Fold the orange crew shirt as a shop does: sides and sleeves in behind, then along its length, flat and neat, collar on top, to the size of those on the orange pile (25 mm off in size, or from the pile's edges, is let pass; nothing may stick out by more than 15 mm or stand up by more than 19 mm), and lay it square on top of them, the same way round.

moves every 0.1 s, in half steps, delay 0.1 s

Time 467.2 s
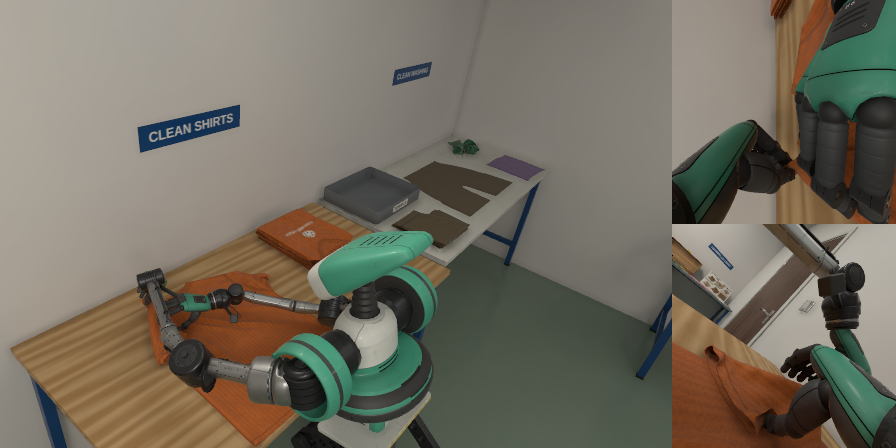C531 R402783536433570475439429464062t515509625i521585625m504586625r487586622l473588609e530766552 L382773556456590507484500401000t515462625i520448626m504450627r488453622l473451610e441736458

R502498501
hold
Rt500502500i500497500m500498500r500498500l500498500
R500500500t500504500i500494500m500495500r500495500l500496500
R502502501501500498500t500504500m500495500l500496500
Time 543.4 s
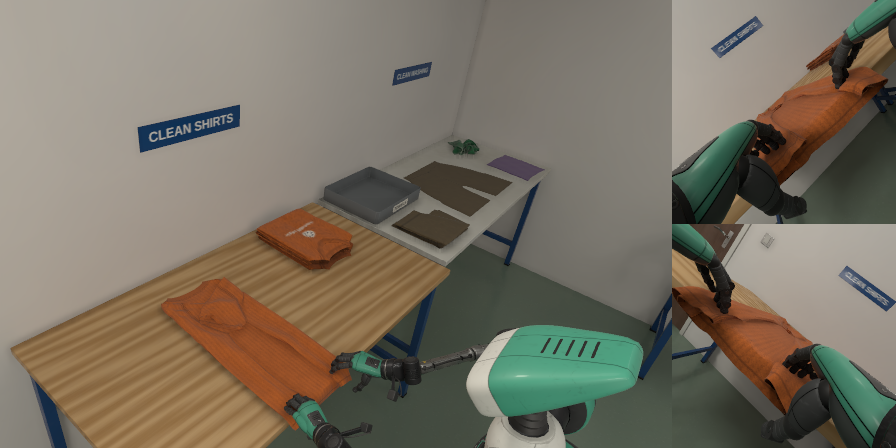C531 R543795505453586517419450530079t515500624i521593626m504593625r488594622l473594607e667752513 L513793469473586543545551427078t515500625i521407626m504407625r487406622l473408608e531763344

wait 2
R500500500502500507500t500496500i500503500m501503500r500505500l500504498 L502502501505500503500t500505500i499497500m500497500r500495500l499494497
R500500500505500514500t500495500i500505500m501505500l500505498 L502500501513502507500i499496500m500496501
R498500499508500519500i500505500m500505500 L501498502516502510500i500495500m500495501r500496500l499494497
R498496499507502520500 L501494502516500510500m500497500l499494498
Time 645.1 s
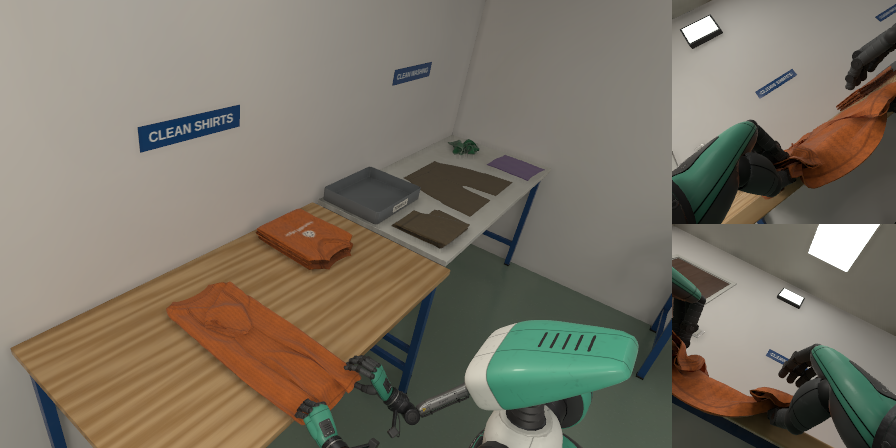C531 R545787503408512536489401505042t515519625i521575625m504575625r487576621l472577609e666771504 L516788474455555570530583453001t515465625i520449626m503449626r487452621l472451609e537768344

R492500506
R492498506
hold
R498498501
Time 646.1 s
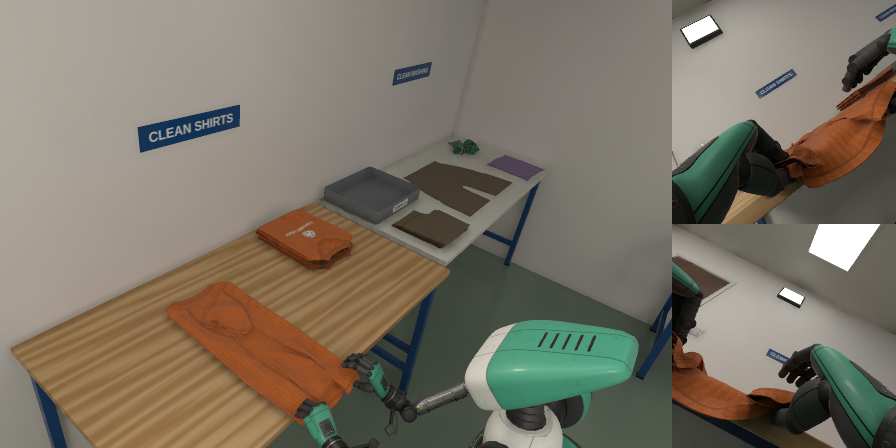C531 R543787504408513536488401505040t515520625i521574625m504575625r487575621l472576609e665771504 L516788474455555570530583453001t515465625i520449626m503449626r487452621l472451609e537768344

R498504499497500489500t500503500i500496500m500496500r500495500l500495500
R498504499496500491500t500503500i500496500m500496500r500495500l500495500e504490509
R500504500496500491500t500504500i500496500m500496500r500495500l500495500
R499504502496500491500i500496500m500496500r500495500l500495500
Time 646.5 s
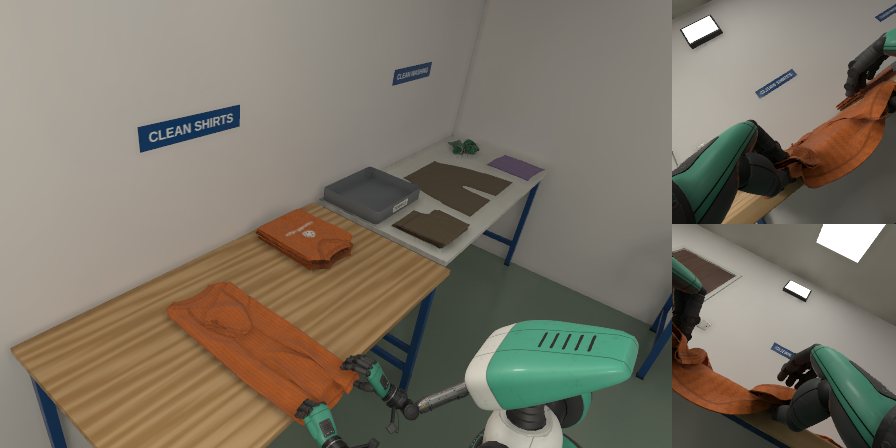C531 R543788504409520536481402507028t515525624i521569625m504569625r487568621l472569609e666770505 L516788474455555570530583453001t515465625i520449626m503449626r487452621l472451609e537768344

R499502502497500489500t500503500i500496500m500496500r500495500l500495500
R500502500496500491500t500504500i500496500m500496500r500495500l500494500
R500504500496500491500t500504500i500496500m500496500r500495500l500494500
R501504498494500490500t500504500i500496500m500496500r500495500l500494500
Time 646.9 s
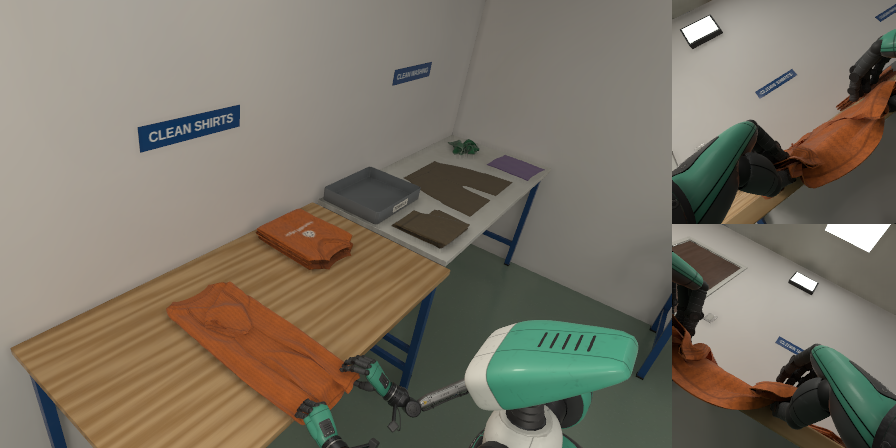C531 R543789505410527535475404510020t515529624i521564625m504564625r487561621l472563609e668768506 L516788474455555570530583453001t515465625i520449626m503449626r487452621l472451609e537768344

R500502500497500489500t500504500i500496500m500496500r500495500l501494500
R500502500496500491500t500504500i500496500m500496500r500495500l501494500
R500502500496500491500t500504500i500495500m500496500r500495500l500494500
R500502500496500491500t500504500i500495500m500496500r500495500l500494500
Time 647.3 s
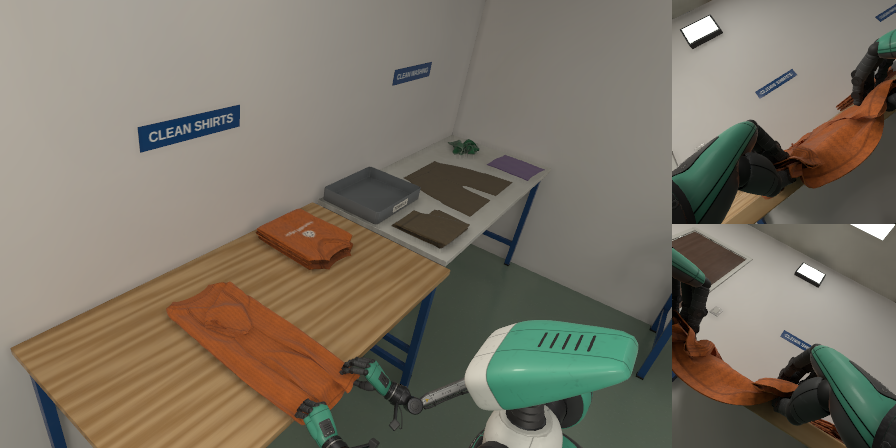C531 R543790505413534534468406512010t515534624i521559625m504559625r487555622l473555610e669767507 L516788474455555570530583453001t515465625i520449626m503449626r487452621l472451609e537768344

R500500500496500491500t500505500i500495500m500495500r500495500
Rt500505500i500495500m500495500r500495500
R500498500499500498500t500506500i500494500m500495500
Rt500507500i500493499m500495500
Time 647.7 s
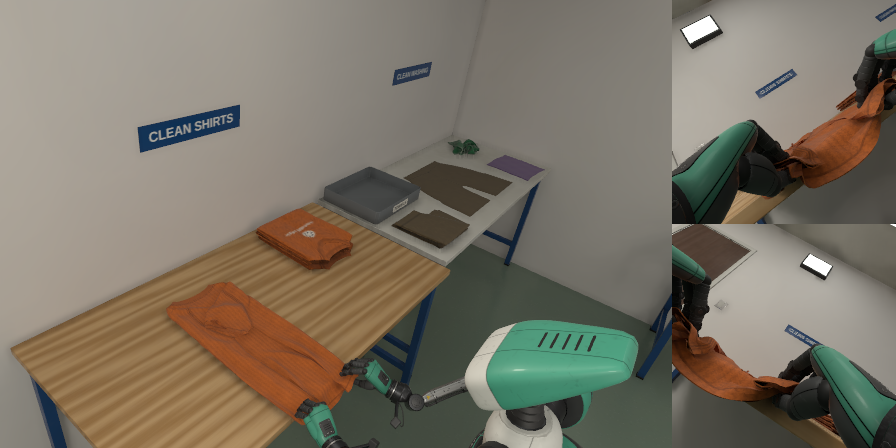C531 R543790505415540534463408515002t515537625i521555626m504554625r487549622l472549610e670766507 L516788474455555570530583453001t515465625i520449626m503449626r487452621l472451609e537768344

Rt500505499i500492498m500494500
Rt500512496i499492497m501497498
Rt502525490i498485494m501493496
Rt504537484i497481492m501491495
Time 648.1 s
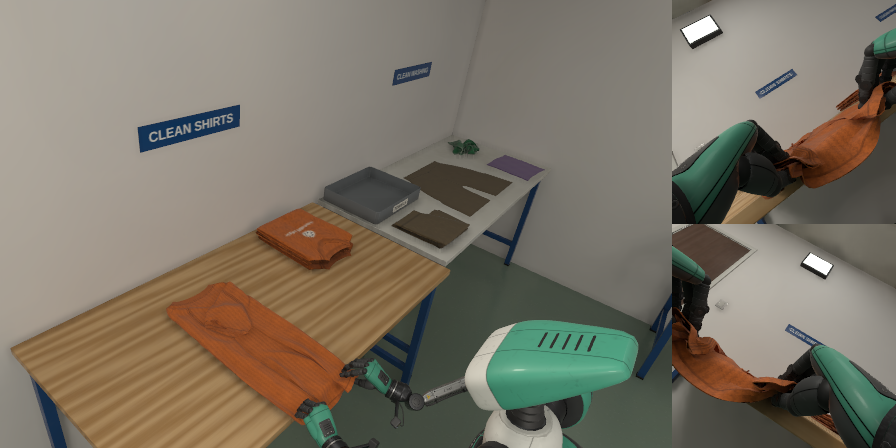C531 R543790505415540534462409515001t515535626i522551626m504551627r487547622l472549610e670766507 L516788474455555570530583453001t515465625i520449626m503449626r487452621l472451609e537768344

Rt504540482i497480491m501490495
R500496500499500498500t504539482 L500496500499500498500
R498488501495500495500 L498486501495500495500
R497478503494500492500 L495474503494500492500
R494470507490500489500 L495468503492500490500
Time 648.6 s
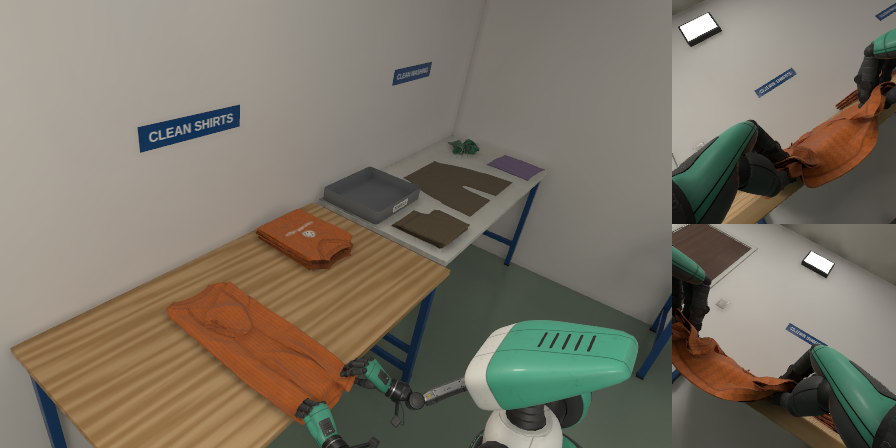C531 R543790505416542533461409516000t515537626i521552626m505551626r487547622l472549610e670766508 L516787474456557569531582452001t515465625i520449626m503449626r487452621l472451609e537767344

R494466507489500487500 L495468505490500489500
R492464506487500486500 L492464506490500489500
R492462508488500484500 L490462508489498487500
R487460509486498484500 L488460507488498484500
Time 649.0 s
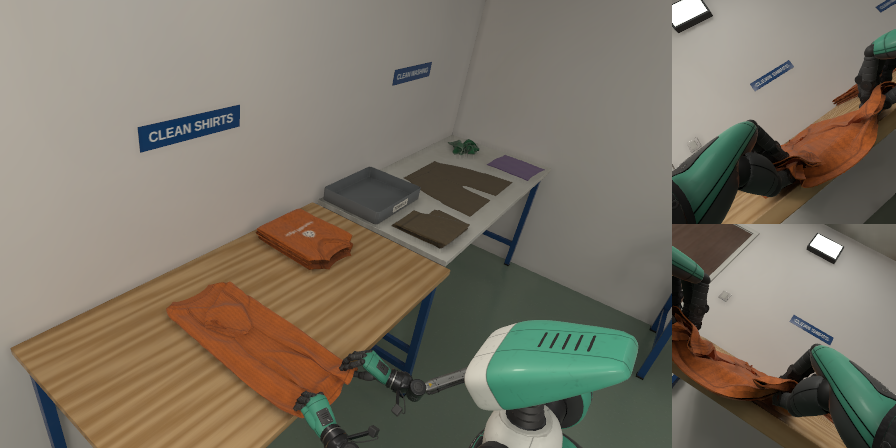C531 R541784506420552530453415523000t514537626i521552626m505551626r487547622l472549610e671762510 L515781475461564566537577447001t515465625i520449626m503449626r487452621l472451609e533763344

R487456511484498481500 L487456509486500482500e467456516
R484452514481500478500 L482454512484500481500
R481450516481500477500 L478452515484500481500
R477452519479500476500 L475452518485500479500
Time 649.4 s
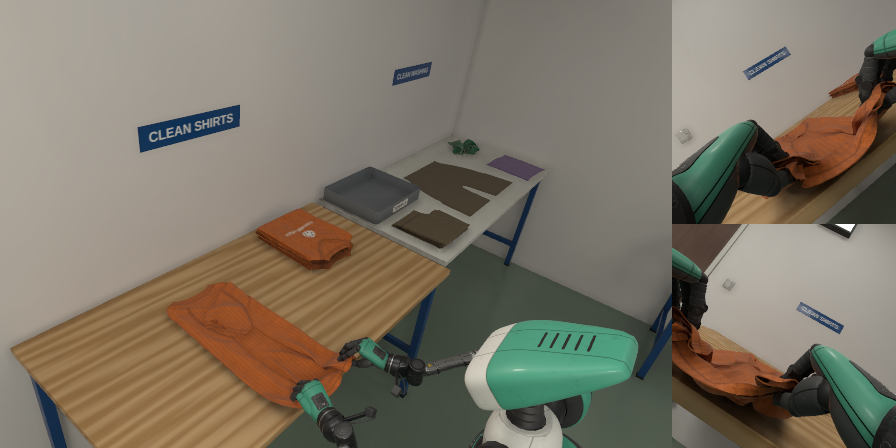C531 R539776508427565523443424531000t514537626i521552626m505551626r487547622l472549610e669756515 L513774477468574559545566441001t515465625i520449626m503449626r487452621l472451609e527755347

R476454521477500476500 L472454520483500479500
R474456520477500476500 L474458522483500479500
R474460520479498476500 L474462522483500479500
R474466522479498476500 L474466522485498479500
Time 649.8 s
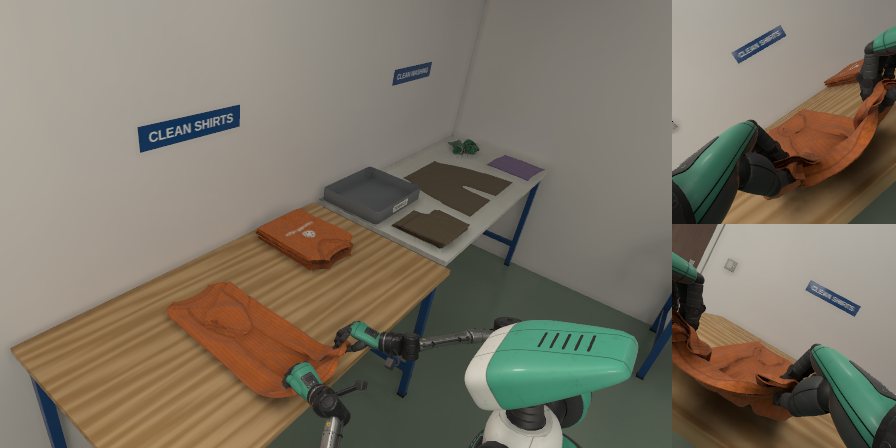C531 R534767512439578513431440541000t514537626i521552626m505551626r487547622l472549610e663746520 L508765480480584550554552433001t515465625i520449626m503449626r487452621l472451609e521747354

R474470522479500476500e457454514 L472470522485498479500
R474472520481500478500 L472474522486500482500
R475476518484500481500 L474476522488500484500
R477482519486500484500 L476482521489500485500
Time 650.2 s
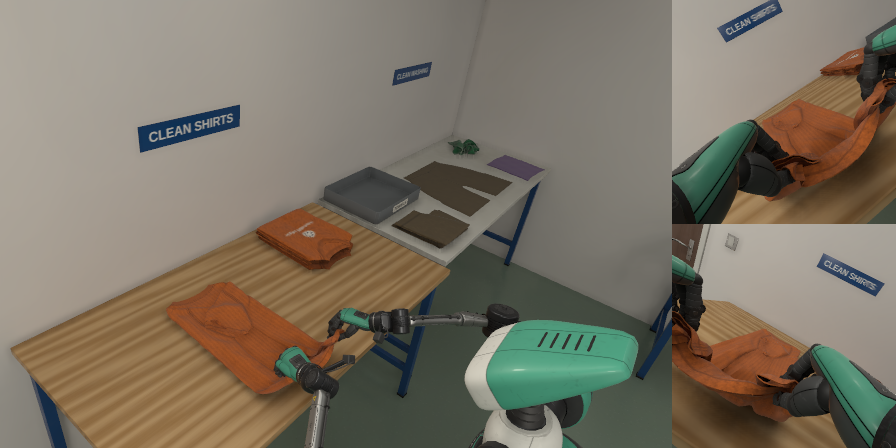C531 R529762517453588502423458547000t514537626i521552626m505551626r487547622l472549610e654738522 L503760484492591540560536429001t515465625i520449626m503449626r487452621l472451609e518741362

R478484519486500484500 L477484517489500487500e495476536
R479484517488500484500 L477486517491500487500e496476532
R482486514490500489500 L482488514492500490500
R490492508493500494500 L492494508
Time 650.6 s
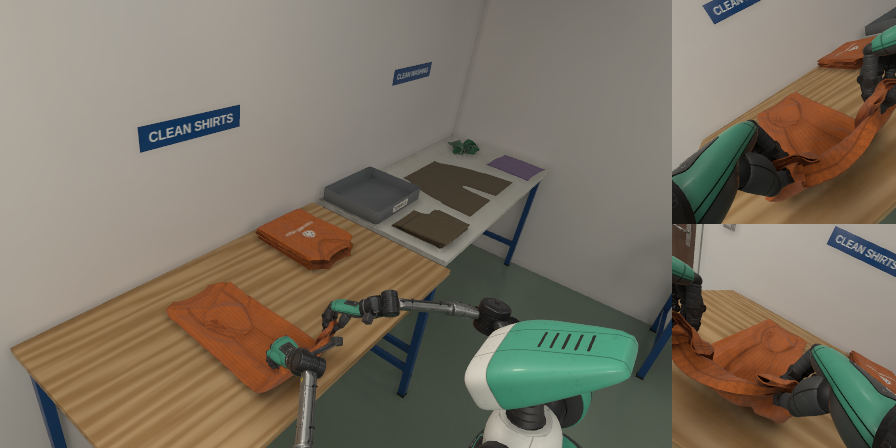C531 R525759520464593493418472551000t514537626i521552626m505551626r487547622l472549610e646733522 L498757488501595532563524426001t515465625i520449626m503449626r487452621l472451609e517736370

hold
hold
hold
hold
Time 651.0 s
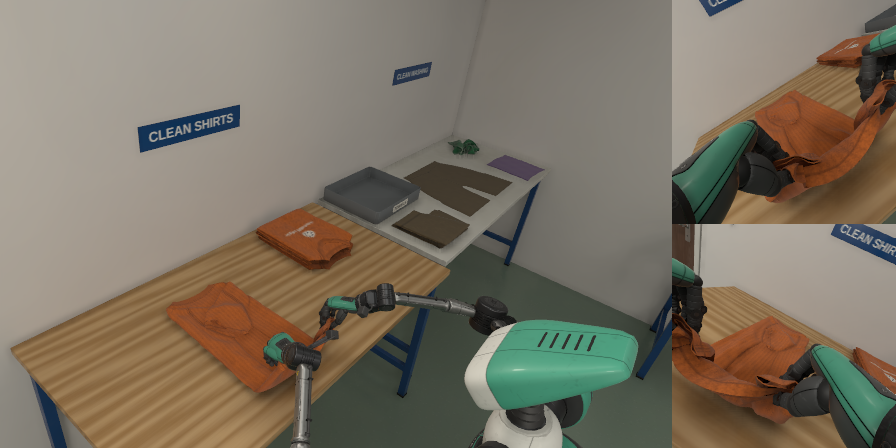C531 R523758521467594490418476551000t514537626i521552626m505551626r487547622l472549610e644732522 L497756489504595531563521425001t515465625i520449626m503449626r487452621l472451609e517735372

hold
hold
B501500500
B504500500
R500500500 B508500500
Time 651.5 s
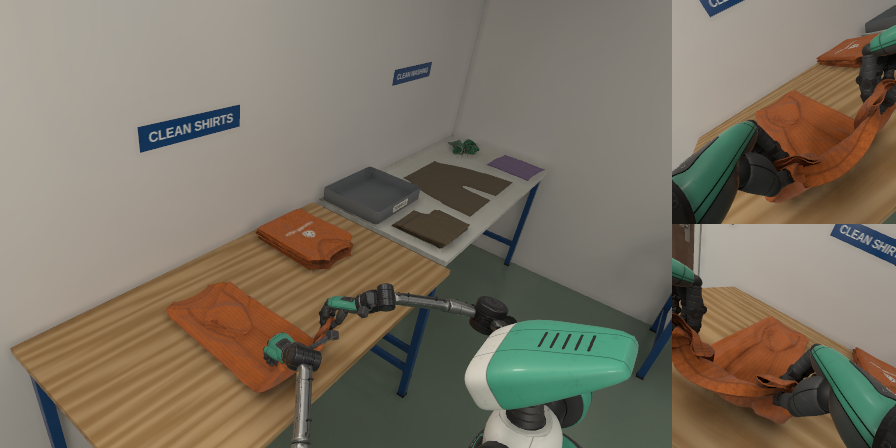C531 R523758521466594491418476552000t514537626i521552626m505551626r487547622l472549610e644732522 L497756489504595531563522426001t515465625i520449626m503449626r487452621l472451609e517735372

B512500500
L498502501498500499500 B516500500
B519500500
B522500500
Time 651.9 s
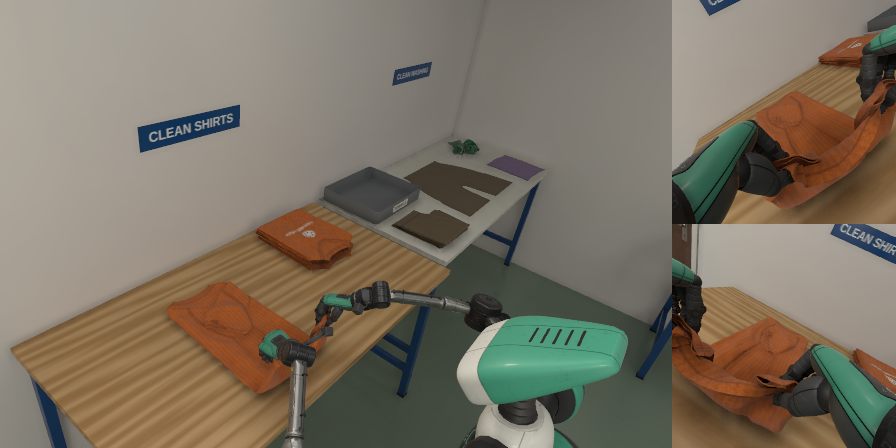C531 R519758524466594491418476552000t514537626i521552626m505551626r487547622l472549610e640732525 L493756492504595530563521425001t515465625i520449626m503449626r487452621l472451609e514735375

B525500500
B529500500
B531500500
B534500500
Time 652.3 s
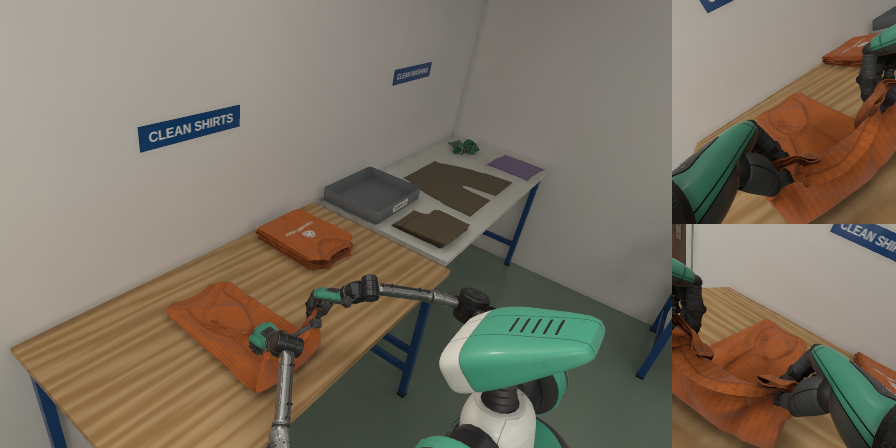C531 R511758531466594491418476552000t514537626i521552626m505551626r487547622l472549610e633732531 L485756499504595530563521425001t515465625i520449626m503449626r487452621l472451609e506735381

B536500500
B538500501
B538500501
B540500500
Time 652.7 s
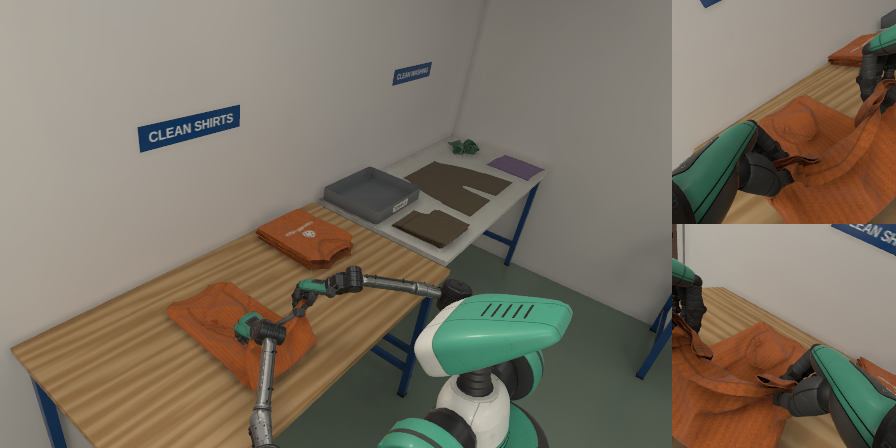C531 R499758540467594490418476551000t514537626i521552626m505551626r487547622l472549610e622732540 L473756508504595530563521425001t515465625i520449626m503449626r487452621l472451609e495735390

B541500500
B541500500
B541500500
B541500500
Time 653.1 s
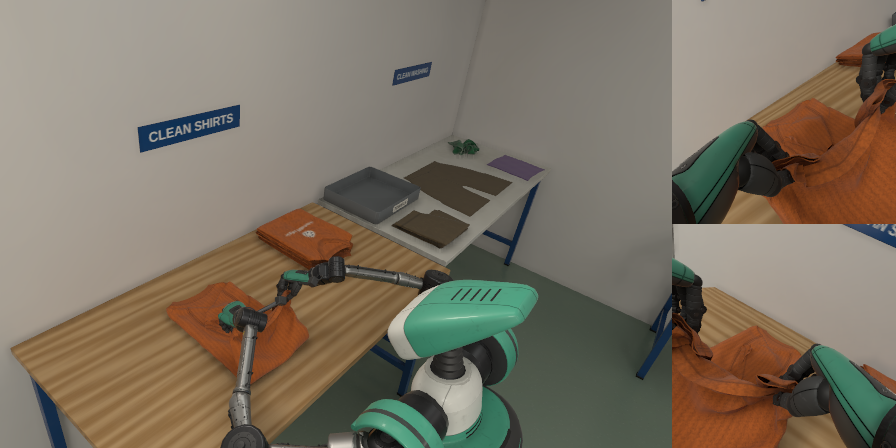C531 R487758551467594490418476551000t514537626i521552626m505551626r487547622l472549610e609732550 L461756519504595530563521425001t515465625i520449626m503449626r487452621l472451609e482735400

B541500500
B539500500
B538500500
B536500501
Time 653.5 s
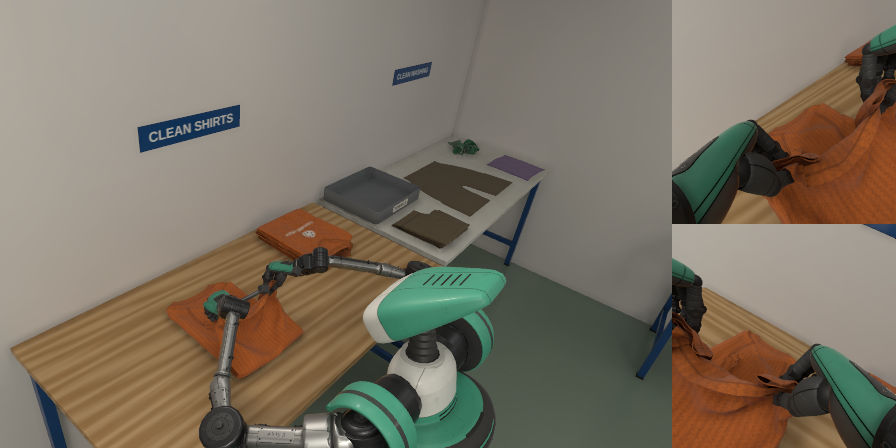C531 R474758561467594490418476551000t514537626i521552626m505551626r487547622l472549610e596732561 L448756529504595530563521425001t515465625i520449626m503449626r487452621l472451609e470735411

B534500500
B532500500
B530500500
B527500500
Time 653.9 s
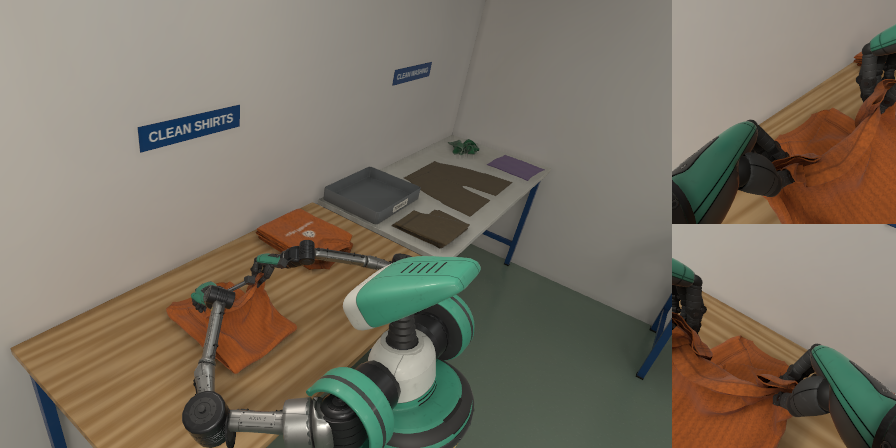C531 R463758569467594490418476551000t514537626i521552626m505551626r487547622l472549610e585732570 L437756537504595530563521425001t515465625i520449626m503449626r487452621l472451609e459735419

B523500500
B520500500
B516500500
B513500500
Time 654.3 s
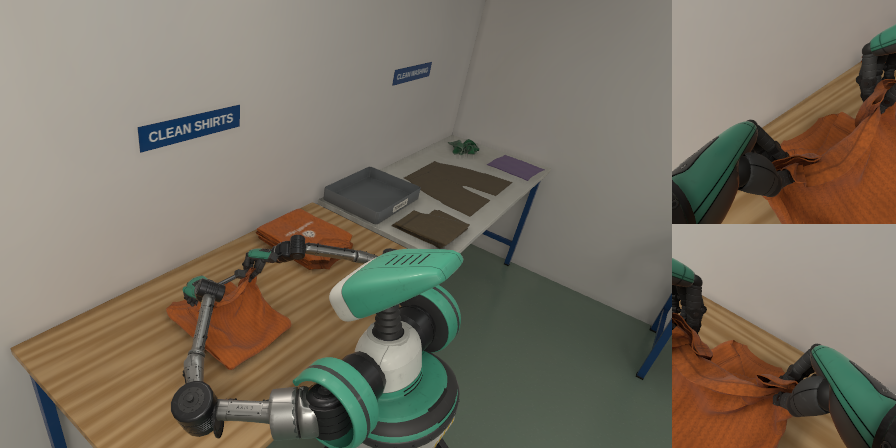C531 R456758575467594490418476551000t514537626i521552626m505551626r487547622l472549610e578732576 L430756543504595530563521425001t515465625i520449626m503449626r487452621l472451609e451735425

B509500500
B506500500
hold
hold
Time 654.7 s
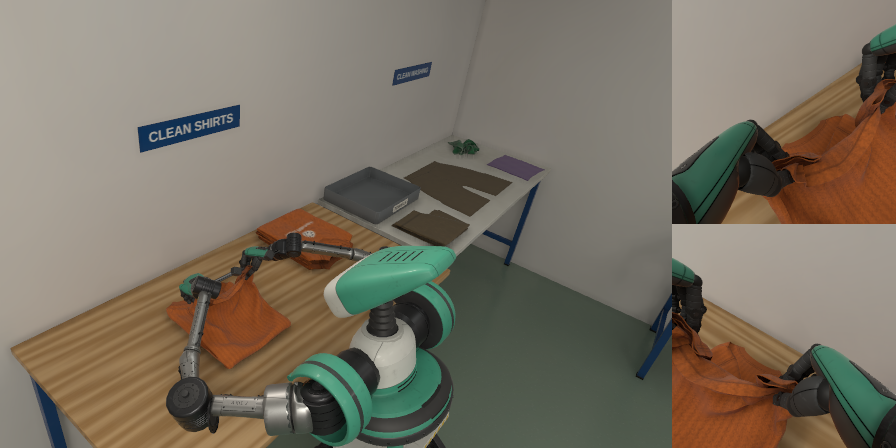C531 R454758577467594490418476551000t514537626i521552626m505551626r487547622l472549610e574732578 L427756545504595530563521425001t515465625i520449626m503449626r487452621l472451609e448735428

hold
hold
R497504503499500498500 L497504503499500498500
R494510507497500495500 L494510507497500495500
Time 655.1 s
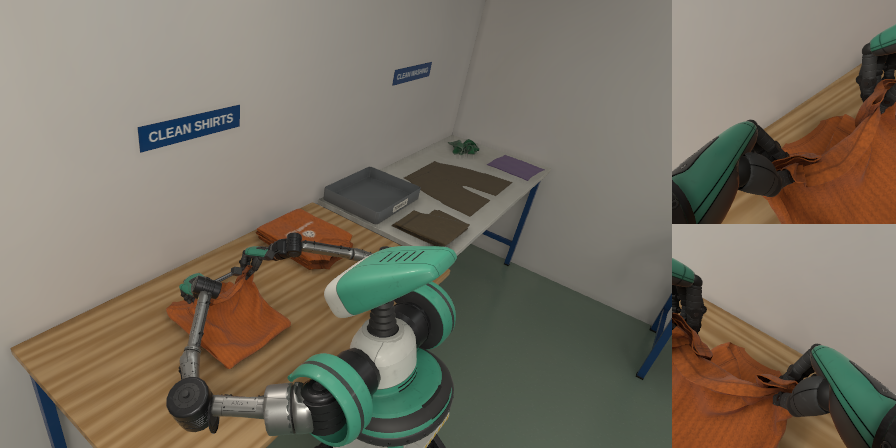C531 R454758577467594490418476551000t514537626i521552626m505551626r487547622l472549610e574732579 L428756545504595530563521425001t515465625i520449626m503449626r487452621l472451609e448735428

R491512510495500495500 L491512510495500495500
R491514510495500495500 L491512512495500495500
R491514512493500494500 L491514512495500495500
R491516512493500494500 L489516512495500495500
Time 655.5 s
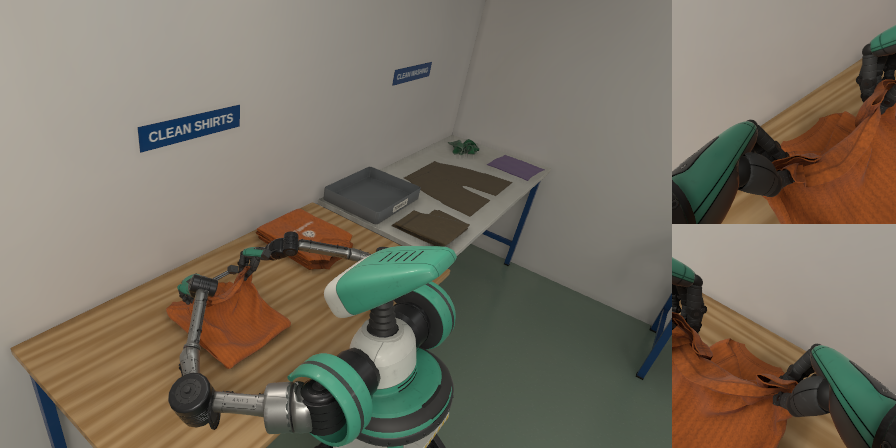C531 R452761579470595487417481552000t514537626i521552626m505551626r487547622l472549610e572733578 L426759547508596527564516425001t515465625i520449626m503449626r487452621l472451609e448735431

R488518513494500492500 L486518513495500495500
R488520513494500492500 L486518515494500492500
R486522515492500490500 L488522515494500492500
R488524515492500490500 L488522515494498492500
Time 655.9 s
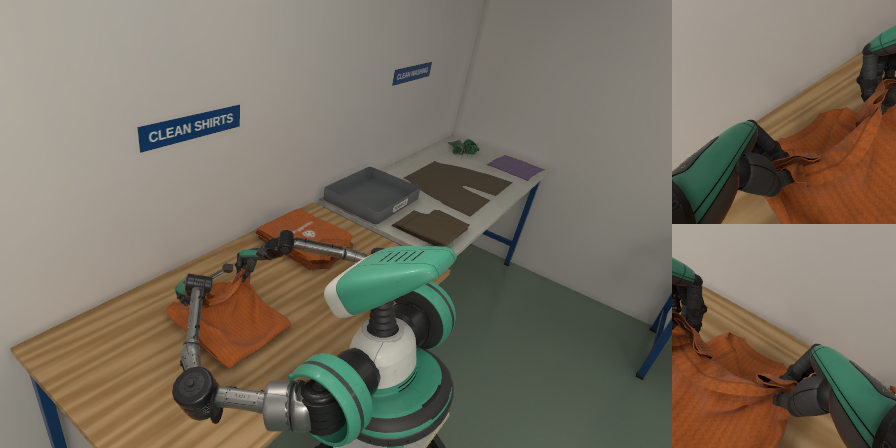C531 R450765582476595483416488553000t514537626i521552626m505551626r487547622l472549610e568733577 L424763550513597523564509424001t515465625i520449626m503449626r487452621l472451609e449735436

R488526515492500490500 L486524515492498492500
R488526515492500492500 L487524517492500490500
R487526517490500491500 L487526517492500490500
R488526515490500489500 L488526515492500492500
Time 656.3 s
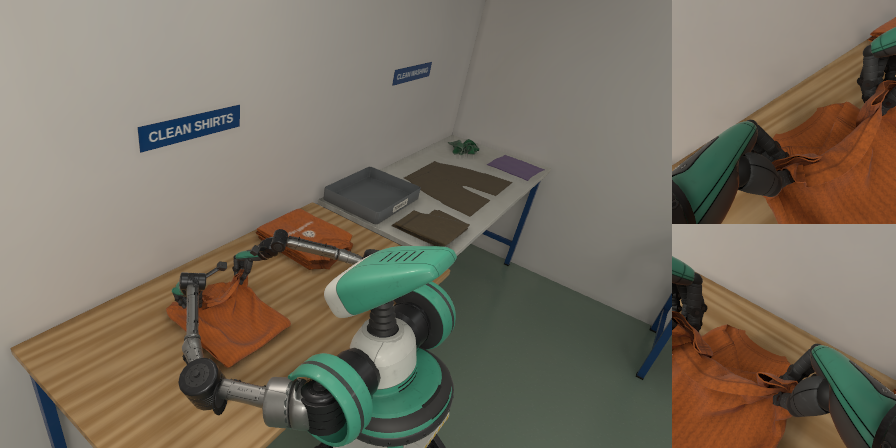C531 R448771585483596477415497553000t514537626i521552626m505551626r487547622l472549610e562734575 L421768553519597518565501424001t515465625i520449626m503449626r487452621l472451609e451735443

R488526515492500490500 L488526513494500492500
R489524512494500492500 L489524512494500492500
R491522510496502493500 L489524510495498495500
R492522508496502493500 L492520508495500495500
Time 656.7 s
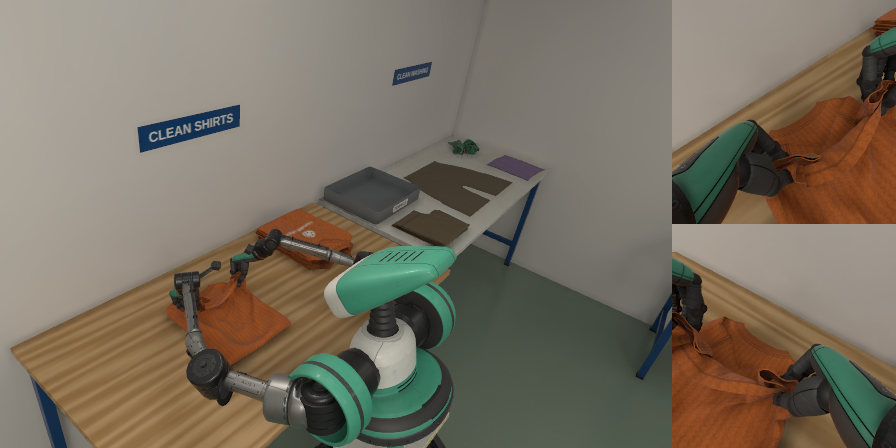C531 R445776587489595471415506553000t514537626i521552626m505551626r487547622l472549610e555734571 L419774556525596513565493424001t515465625i520449626m503449626r487452621l472451609e453735450

R492520508495500495500 L492520506495500495500
R494520507495500495500 L492518506
R495518505497500495500 L494518507497498497500
R495516503497500495500 L497516505
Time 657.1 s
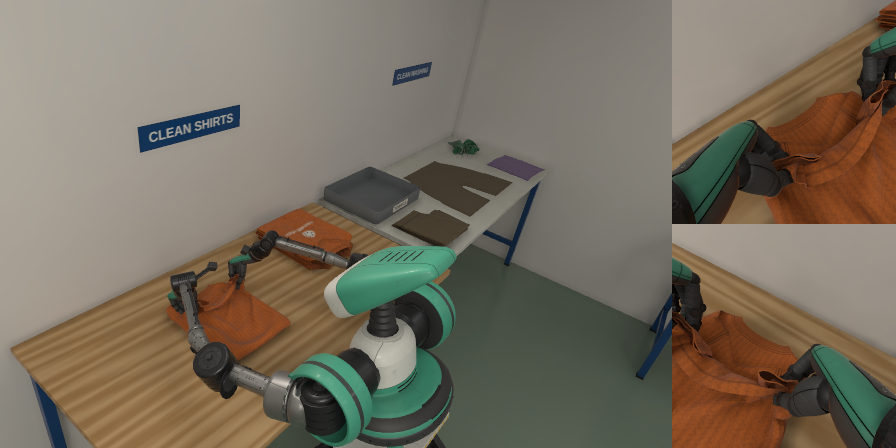C531 R444780589494595468416512553000t514537626i521552626m505551626r487547622l472549610e550734568 L418778557528595510564489424001t515465625i520449626m503449626r487452621l472451609e456735456

R497508503 L498508501498500499500
hold
L500498500500500500500
hold
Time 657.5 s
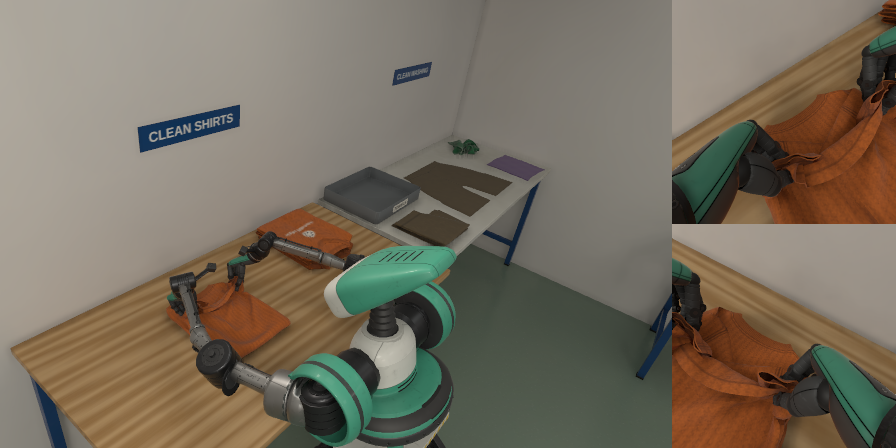C531 R444782589495594467416514553000t514537626i521552626m505551626r487547622l472549610e547734566 L418780557529595509564487425001t515465625i520449626m503449626r487452621l472451609e457735458

hold
hold
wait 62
R499500502501500504500t505534485i499482493m500493496r500502500l499502500 L499498502503500503500t504468486i499517493m502507496r500498501l500498501
R497500503504500507500t503513494i500502500m499507499r499511501l496512502 L497498503505500505500t501488495i501497500m501493499r500491501l497488502
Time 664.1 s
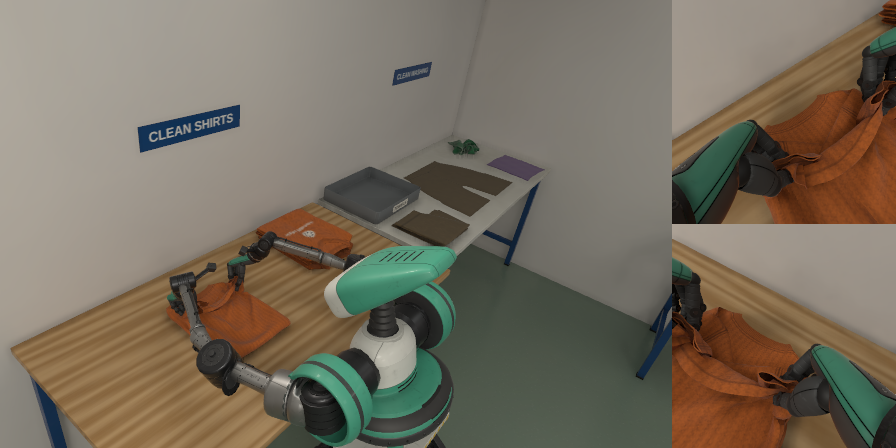C531 R444782589495594467416514553000t514537626i521552626m505551626r487547622l472549610e547734566 L418780558529595509565487425000t515465625i520449626m503449626r487452621l472451609e457735458

R497498503506500510500t502486499i502521501m499522500r499527502l498528502 L497500503507500506500t500515500i501478501m501476501r498475502l499471501
R495496503506500510500t502473500i502528500m500532501r500529501l500529500 L497500503507500506500t500526500i500471500m500473501r499467500l500470500
R495498503506502510500t500468500i501525498m500524499r501519499l502520498 L497498503509500506500t500530500i500474499m501481499r501476499l502481499
R495498503506502510500t500482499r502508498l502509498 L497498503508500508500t500515499i500486498m500489498r502489498l502490498
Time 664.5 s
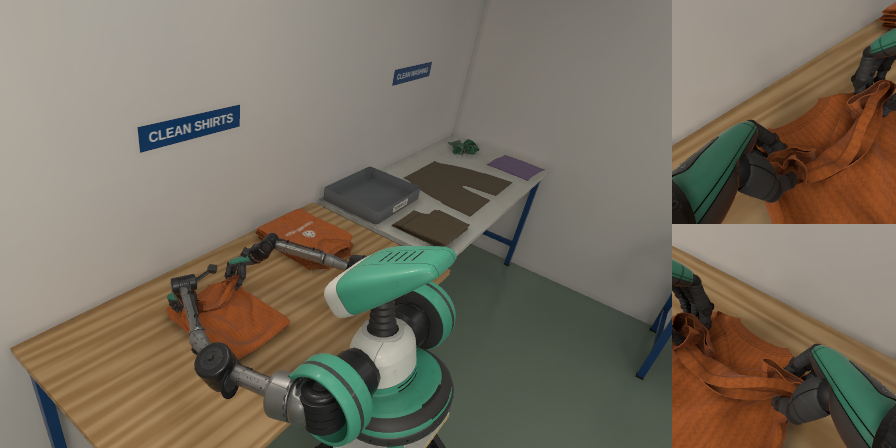C531 R443782590489595470415507553028t515527625i521570627m504572627r486571624l470574612e550736568 L417780559526596513565493424031t515475625i521431627m504428627r486429623l470425611e457736456

R495500503506500508500t500495499m500502499r501506499l502506499 L497498503508500508500t500504499r501496499
R495498503506500510500i500501500e511498507 L497498503509500506500
R495498503506500510500 L495498503509500506500
R497496503506500510500 L497498505509500506500
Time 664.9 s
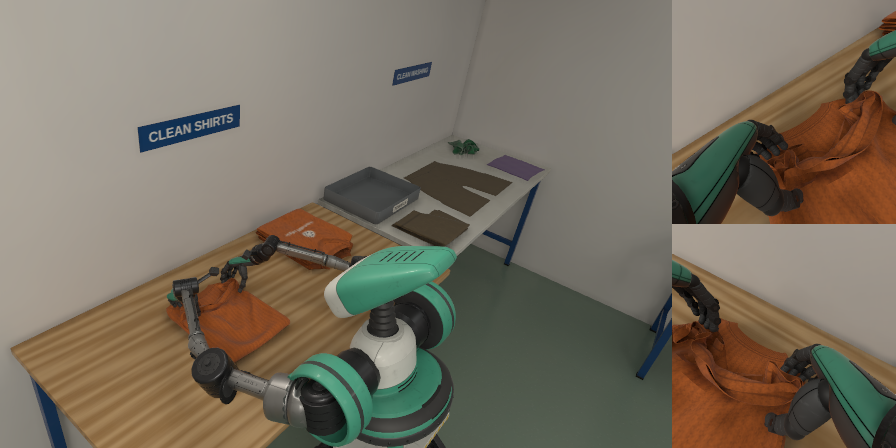C531 R441782591483595474415500553058t515510624i521583625m504583625r488582622l472585610e552737569 L416779560521596518565501424057t515490624i521417625m504417625r487417622l472415609e456738453

R497498503506500510500 L497498505508500508500
R497496503506500510500 L497496505508500508500
R497496505508500510500 L497496503508500508500e492502483
R495496503508500510500 L497496503511500507500
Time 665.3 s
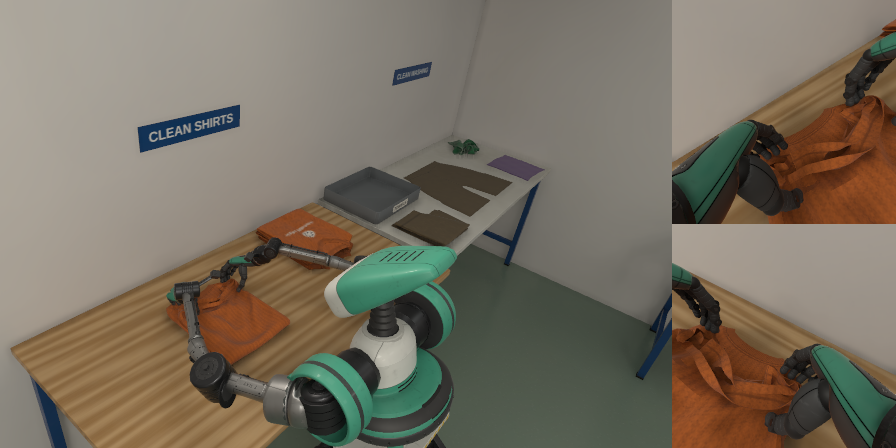C531 R440781592477595478416492553057t515511624i521583625m504583625r488583622l472586610e555737570 L415779561515596524565509424058t515490624i521417625m504417625r487417622l472415609e455739451

R495498503506500510500 L495496503511500507500
R495494503506500510500 L495496503509500506500
R495494505508500510500 L497496503508500508500
R495494503508500510500 L498496506510500509500
